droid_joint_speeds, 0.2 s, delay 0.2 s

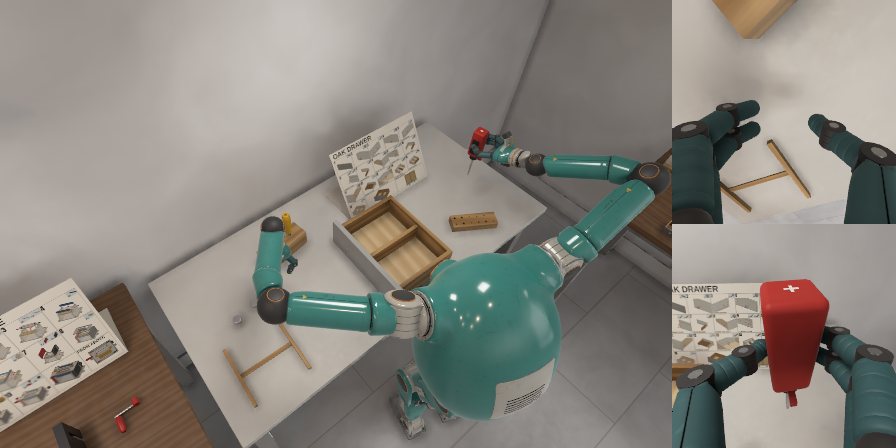R joints 15 121 -8 127 3 -19 -157, 547 -327 336, 92 25 -31, 27 -96 3, 34, tips 0 -21 142, 12 30 148, -12 31 148. L joints 74 92 -67 93 -84 81 -87, 453 474 115, -5 5 -100, -29 -96 -3, 46, tips 0 32 145, 12 -31 146, -12 -31 146. Torso joints 451. Base. Camera -333 560 1403, 56 -21 -80, -38 -93 -2

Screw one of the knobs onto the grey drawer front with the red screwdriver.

[-0.07, -0.01, 0.06, -0.01, 0.00, -0.01, -0.02, 0.85, 0.000, 0.000, 0.000, 0.000, 0.000, 0.000, 0.000, 0.000, 0.000, -0.37, 0.05, -0.09, -0.51, 0.27, -0.38, -0.17, 0.63, 0.000, 0.000, 0.000, 0.000, 0.000, 0.000, 0.000, 0.000, 0.000, 0.003, 0.000, 0.000, 0.00]
